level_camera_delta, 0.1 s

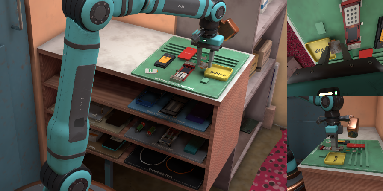R 267 867 1635, -1 100 0, -88 -1 47, 35. Camera 1738, 2 53 85, 100 -4 0

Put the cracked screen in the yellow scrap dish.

R550503489500500500498
